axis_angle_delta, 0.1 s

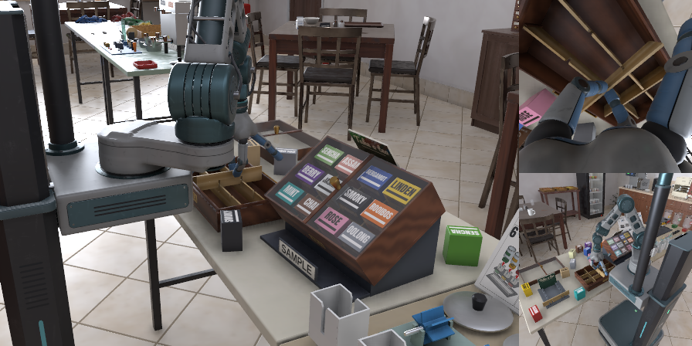R 348 149 82, 0 3 -100, -1 100 3, 0, tips 0 -8 157, 125 0 136, 0 9 157, -126 0 136. Base. Camera -165 -1065 594, 40 84 -37, 90 -43 1

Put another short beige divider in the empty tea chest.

position: 0.0 0.0 -0.5; rotation: 0.51 -0.86 0.01 0.1; thumb: 0.0 1.7 -1.1; index: -0.1 0.0 0.0; middle: 0.0 -2.7 -2.0; ring: 0.0 0.0 0.0
base: 0.0 0.0 0.0
